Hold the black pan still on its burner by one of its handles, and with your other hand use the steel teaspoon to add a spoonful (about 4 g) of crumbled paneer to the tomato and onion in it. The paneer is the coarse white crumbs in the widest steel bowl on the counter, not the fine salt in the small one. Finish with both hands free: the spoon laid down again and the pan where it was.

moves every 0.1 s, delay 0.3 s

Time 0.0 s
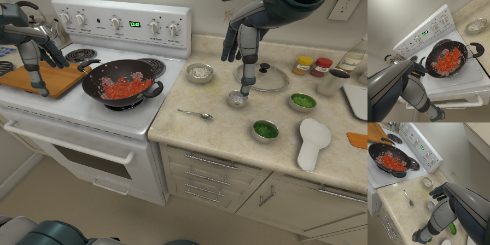C549 R524544317500600501488499599093t515490622i521603619m504605623r487605619l472602598e593522239 L423556329500600499512499401093t515510622i521397619m504395623r487394619l472398598e382572264

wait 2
Li501500500r500508502l500502501
Li502500500m501500500r500536501l501519507
Lm502500500r501558485l504543503
Li502500500r503562465l508561482
Lr504540462l509549468
Lr503517471l506527473
Ll503508484
Rt500501500i500499500m500499500r500499500l500499500 Lt500499500i500501500m500501500l502502493
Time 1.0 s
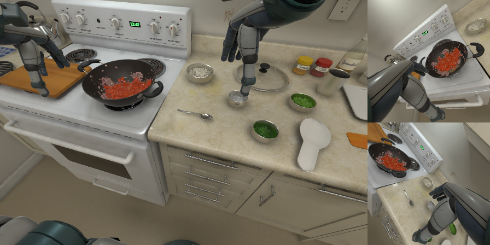C549 R524544317500600501488499599093t515490622i521603619m504605623r487605619l472602598e593522239 L423556329500600499512499401093t515510622i523397619m506395623r488451608l475440603e382572264

R499504504499498500500t500512500i500489503m500488500r500488500l500492504 L497500504501498499500t500488500i500510503m500512500r500501497
R497509510497495500500 L493501509502495497500
R495515517495492499500t500511500i500492502m500489500r500489500 L489502515503493496500t500489500m500512500
R494519521494490499500t500511500i500492502m500489500r500490499l500495502 L487502520503491495500t500488500i500510502m500511500
R493523524493487498500t500511500i500482501m500488500r500489500l500494502 L484502523504488493500t500489500i500512501m500512500
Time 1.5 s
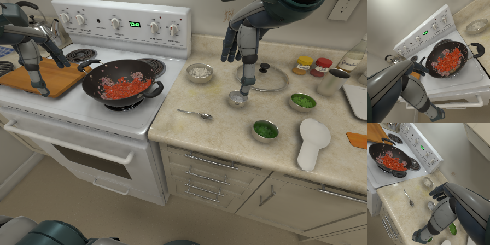C549 R524545317500600500486500599093t515493622i521601620m504602623r487602620l472600599e593523240 L422556329500600500513500401093t515507622i524399620m506398623r491468579l481467572e382572264

R492525525493486498500t500510500m500488500r500489500 L482502525505487492500t500490500i500512501m500512500
R492526525493485498500t500507500m500489500r500488500l501496502e489517532 L481503527506487492500t500494500i500510500m501505500
R492526524493485497500t500505500i500498500m500495500r500495500l501497501e486518533 L481503528506486492500t500495500i500502500m501505500
R493524523493486496500t500505500i500499500m500495500r500495500l500496502 L482504527506486492500t500495500i500502500
R493524521493485496500t500506500m500498500l500492502 L482504527506486492500t500500499i499501499m500505499r500500499l501500499
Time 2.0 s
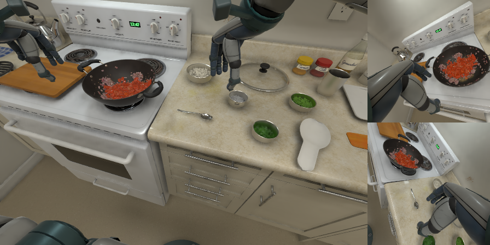C549 R520555328504599488466512593055t515511622i521579623m504583623r488584620l472589604e589527253 L415557340511599508532504405056t515489622i524417623m506418623r491469579l481467571e382574264

R493523519493485496500t501506498i500492499m500495499l500491502 L482505527506486493500t501485497i499511499m499511497r500501496l501501497
R494523518493486495500t500501500i500499500m500499500l500498501 L483505528506486493500t500496499i500501500m499503499r500500499l501500500
R494522516494486494500t500498500l500498501 L484506529506486492500t501481496i499508500m500508498r500501497l501500498
R494520515494485494500t500499500l500498500 L484507529506486492500t499507501i500496500m500493501r500499501l500499502
R494519513495485494500t500501500m500501500 L484508529506486492500
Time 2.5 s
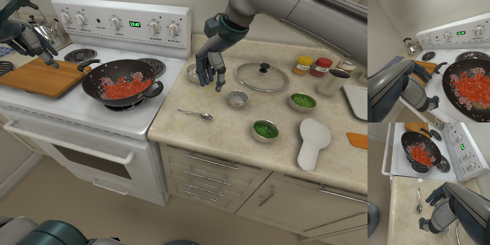C549 R517569340517596477443528577040t515520622i521574623m504575623r488576620l472581607e579536269 L405559356521595522556507418042t515482622i523423623m506426622r491469578l482468570e382574265

R495519511495485494500t500501500 L485509531506486492500i501495500m500493502
R496518509495485493500l500499500 L486512532506487492500t500505501
R496516507496486493500l500498501 L488514532506487493500
R497514504496487493500 L491516528505489494500l501500500
R498511502497488494500l500499500 L496516523504492496500
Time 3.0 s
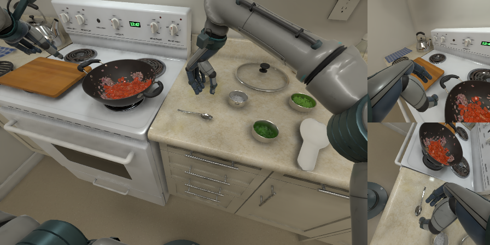C549 R514580348535590473428544554040t515520622i521575623m504575623r488575620l473577607e563544280 L396563373527588538577504436043t515481622i523423623m506423622r491468578l481467570e383571268

R499508501498490495500l500501500 L500515518503495497500
R499505501499493496500l500502500 L502513513502497498500
R499504500499496497500 L502509507
hold
L501501500
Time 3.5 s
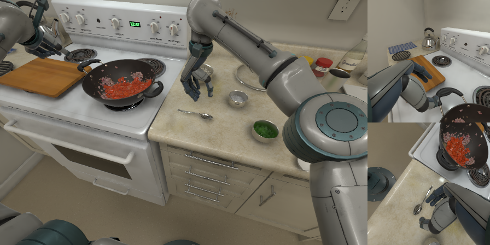C549 R513587350551583478424555533040t515520622i521575623m504575623r488575620l473576607e551550283 L392571388528582549587500450045t515482622i524423623m506423623r491468578l482467570e385567272

hold
hold
hold
R500504500e504505502 L501504503
R501509499500499500500 L503508505
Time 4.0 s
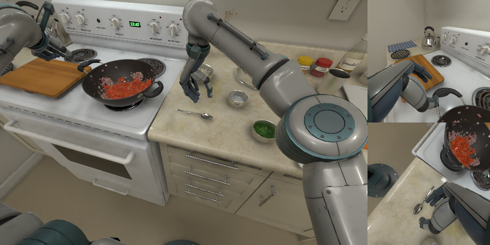C549 R513588350554582479424558530040t515520622i521575623m504575623r488575620l473577607e549551283 L392573390528582550587500451045t515482622i524423623m506423623r491468578l482467570e386567273

R502514499 L505512508
R501516499 L506514509
R501516499 L506517510
R500517499 L506518511
R500517500 L506516510
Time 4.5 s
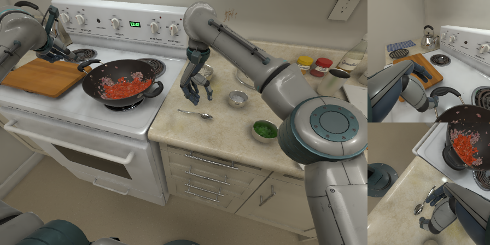C549 R514592350554582479424558529040t515520622i521575623m504575623r488575620l473577607e552552284 L394577392528582550587500451045t515482622i524423623m506423623r491468578l482467570e386567274

R501515500 L505514508
R501512499 L504510507
R500510499 L503508505
R500507500 L502504502
R500505500
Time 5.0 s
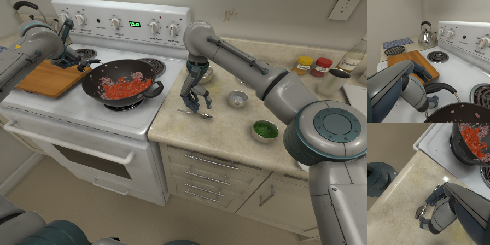C549 R514601349554582479424558529040t515520622i521575623m504575623r488575620l473577607e555555285 L397585397528582550587500451045t515482622i524423623m506423623r491468578l482467570e388566276

R500503500 L500500500
hold
hold
Ri499501500
hold
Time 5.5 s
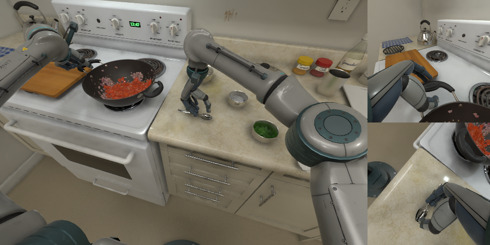C549 R514604349554582480424558529040t515520622i521574623m504575623r488575620l473577607e556556285 L398588399528582550587500451045t515482622i524423623m506423623r491468578l482467570e388566277

Rm500501500 Lt500489500i500511500m500511500
R500502500 Lt500488500i500512500m500512500
R500502499500498500500 Lt500488500i500512500m500513500
R500502499500496500500 Lt500494500i500502500m500502500
R500501498500495500500i500501500 Lt501494498i499504499m500505498r500501499l501500499
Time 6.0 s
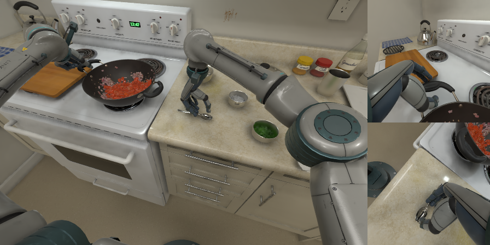C549 R514604349554582480424558529040t515520622i521575623m504575623r488575620l473577607e556556285 L398588399528582550587500451044t515482622i524423623m506423623r491468578l482467570e388566277

R500500497500492500500 Lt503479491i498512497m499513494r500501496l501501497
R499500497500489500500i500501500m501502501 Lt505466481i497522493m499522489l501501496
R499500496500486500500i500501500e505505501 Lt505465479i497523492m499523488r500501496l502501496
R500501496499485500500 Lt505463479i496526492m499526488r500501496l502500496
R501501496499484500500 Lm499525488r500501496l502500496
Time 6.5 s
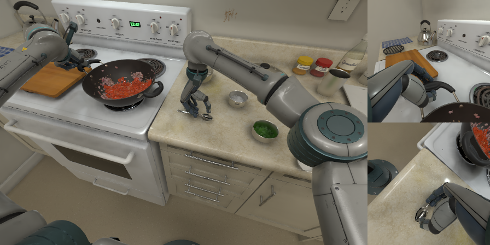C549 R514605349556582484421558523040t515520622i521575623m504574622r488575620l473577607e558556285 L397588399528582550587500451021t515469621i524433623m506432623r492469577l482468569e389566277

R501501495500483500500 Lr500501496l501501496
R501501495500483500500m501502500 Lt505465481i496524492m498523489r500501496l500501496
R501501496499483500500 Lt504470485i497520494m500520491r500501496l500501496
R502501496499483500500m500503500 Lt504474488i498518495m502518493r500501496
R502500496500482500500i499500500 Lt503477490i498516496m504514494r500501496l501500498
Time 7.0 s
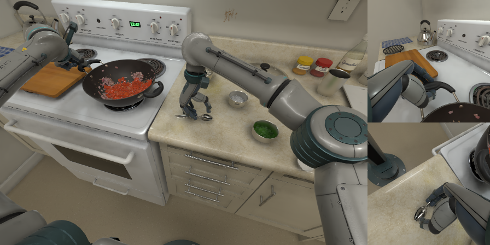C549 R514605347557582501418557499040t515520622i521576623m504574623r488575620l473577607e561558285 L398588399528582550587500451019t515468621i524434623m505434623r492470572l484469562e389566277

R502500496500483500500m500503501e507505500 Lt501479491i497515496m501514494r500500496l501499498
R502501495500483500500i499499500e507507501 Lt500481492i497514496m500512494r500500496
R502501495500483499500 Lt500483493m500512495
R503501496500483499500 Lt500480492i497515496
R504501497499483500500m501503501 Lt501473488i496518495m499516493l500500501
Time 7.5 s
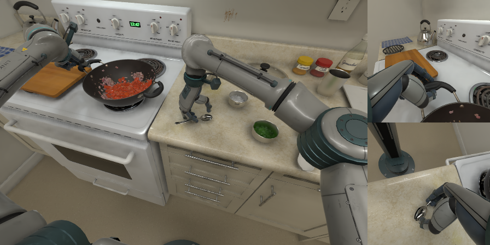C549 R514605346554582520423557472041t515520622i521576623m504575623r488575620l473577607e564559285 L398588399529582550587500451019t516468621i525434623m506435623r492472566l484470558e389566277

R504501497499482500500 Lt502468484i496521493m499519491
R504501497500483500500i499499500 Lt503467484i496522493
R504501496500483499500e507508500 Lt503468484m500519491
R504501497500483499500
R503500498500483500500
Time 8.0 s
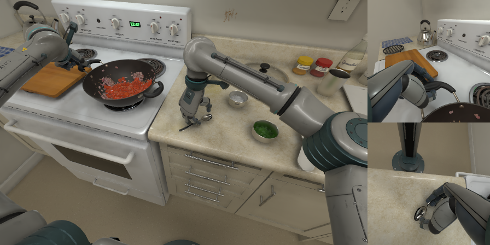C549 R515605344544582536436557448041t515520622i521576623m504575623r488575620l473577607e568561284 L398588399528582550587500451019t516468621i525434623m505435623r492472565l483469556e389566277

R501500497500483500500 Lt502470485i495520494
R495501496500485500500m501501500 Lt502471486m501518492
R487501496500490500500i500500499m501500499
R480501496500495500500 Lt502473487i497520494m501517492
R478501496i500501500 Lt502474488i497519494
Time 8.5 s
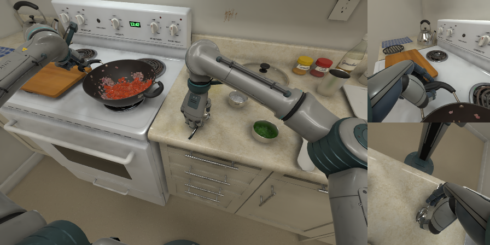C549 R516605343530582549457558431041t515520622i521575623m504577624r488575620l473577607e572564284 L398588399529582550587500451018t515468621i525434623m504435623r492472565l483469557e388566277

R479501496e483501505 Lt501475489m500516493
R479501496500500500500i500502500m500500501 Li497518495
R478501496i500502500
R478501496m499501501 Li498519495
R479501496
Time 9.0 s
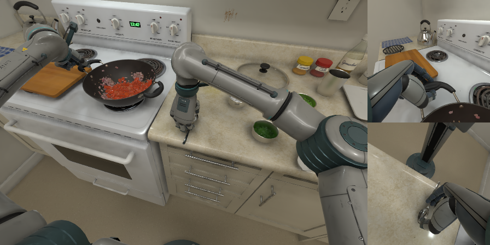C549 R506605341525582552464557427040t515520622i521574623m505576622r488575620l473577607e566564286 L398588399528582550587500451019t515468621i524434623m505435623r492472565l483469557e389566277

R482501497
R486501498500500500500
R489501498i499503501 Lt501476490i496518495m501515493
R492501498m500503500
Ri499504501e498506501
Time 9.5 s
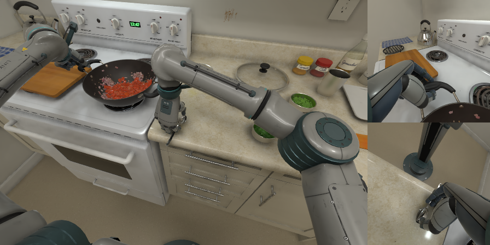C549 R495605339525582552464557426039t515520622i521574622m504574623r488575620l473577607e557563287 L398588399528582550587500451019t515468621i525434623m505435623r492472565l483469557e389566277

Lt501477490i497517495
Ri500505500m500503500
Ri500506500 Li498518495
Ri500506499m501503501 Lt501475489m500516493
Ri500507499 Lt501473488i497519494
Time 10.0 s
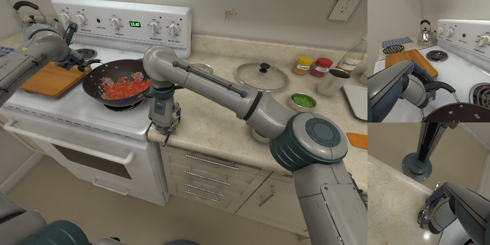C549 R491605338525582551464557426039t515520622i521573624m504575623r488575620l473577607e554564287 L398588399528582550587500451019t515469621i524434623m505435623r492472565l483469557e389566277

R500502500
R500502498i500506500 Lt501474488
R500501496 Lt501473488m500517492
R499501494
R499501494i500506501 Lt501472487i497521494
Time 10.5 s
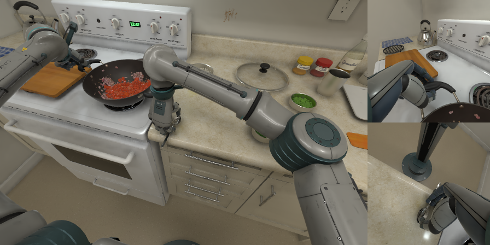C549 R491605338525582551464557426040t515520622i521574622m504575623r488575620l473577607e554564287 L398588399528582550587500451019t515469621i524434623m505435623r492472565l483469557e389566277

R499502495m500503501
R499501497
R500500498
R500498499 Lt501473488i496520494
R501496500
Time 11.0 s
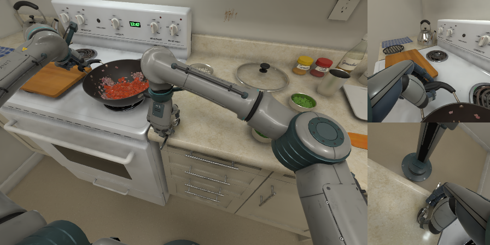C549 R490605335525582552464557426040t515520622i521574623m504575623r488575620l473577607e555563287 L398588399528582550587500451019t515468621i525434623m505435623r492472565l483469557e389566277

R501493500 Lt500474489i496519494m501516493
R501490500i499501500m500499500
R501491500i499499499 Lt500475489m500515493
Ri499498499m500498499
Ri500497499m500498499
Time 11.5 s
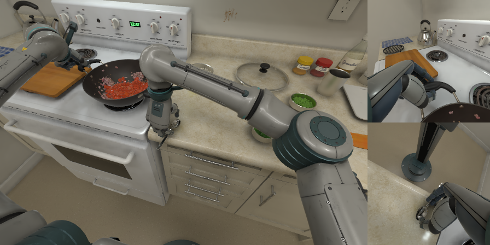C549 R490603335525582551464557426044t515520622i521580623m504578624r488575620l473577607e555562286 L398588399528582550587499451019t515469621i525435623m505435623r492472565l483469557e389566277

Ri500497500m500498499
R500500500i500497500m500498499
Rm501498500
Ri500498500
hold
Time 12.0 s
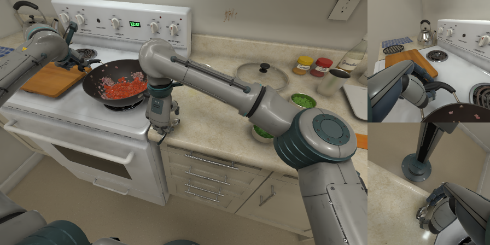C549 R490601335525582551464557426042t515520622i521578622m504576623r488575620l473577607e554560286 L398588399528582550587499451019t515469621i524435623m505435623r492472565l483469557e389565277

R500501500500498500500i499498501
R500503500500495500500
R500505500500494500500
R500505500500494500500
R500504500500495500500m500501500
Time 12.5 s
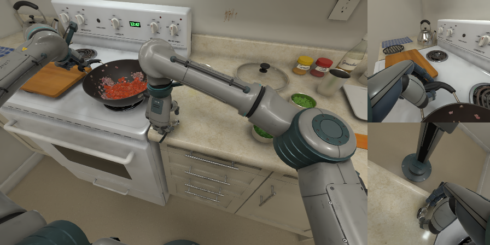C549 R490601335525582552465557426040t515520622i521575623m504574623r488575620l473577607e554560286 L398588399528582550587500451019t515469621i524435623m505435623r492472565l483469557e389566277

R500503500500496500500i500500499
R500502500500497500500
Rm500501500
hold
Ri500501500
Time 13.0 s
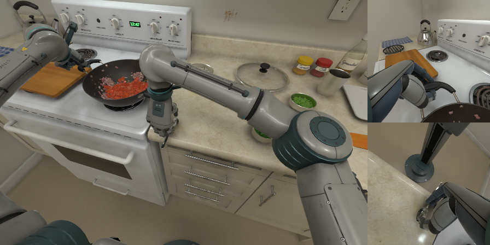C549 R490604335519582554473557423040t515520622i521574623m504575623r488575620l473577607e555563287 L398588399528582550587499451019t515469621i524435623m505435623r492472565l483469557e389566277

hold
Ri500509500m500490500
Ri500514499m500489500
Ri499516499
Ri500506500
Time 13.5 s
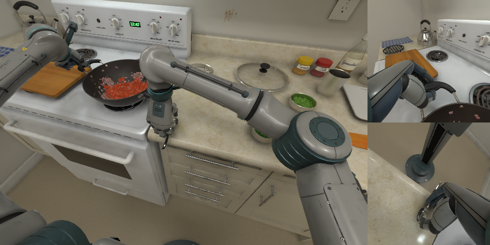C549 R490604335519582554474557422041t515520622i521575623m504575623r488575620l473577607e555563287 L398588399528582550587499451019t515469621i524435623m505435623r492472565l483469557e389566277

Ri500498501
Ri500491501m500499500
Ri500490500
hold
Lt501474489i496520494m501516493
